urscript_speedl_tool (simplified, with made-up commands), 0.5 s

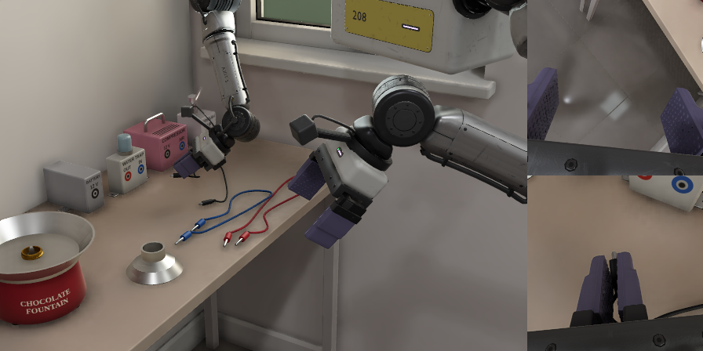R -200 696 1604, -81 58 -9, -11 0 99, 9. L 56 436 864, -61 79 4, -17 -18 97, 94. Base. Camera 769, -1 41 91, 100 2 0

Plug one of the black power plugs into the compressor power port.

right: speedl(in_tool([0.023, 0.190, 0.010, -0.84, -0.01, 0.60]), a=5)
right: rq_move(255)
left: speedl(in_tool([0.000, 0.000, 0.000, 0.00, 0.00, 0.00]), a=5)
left: rq_move(0)
set_base([0.000, 0.000, 0.000])
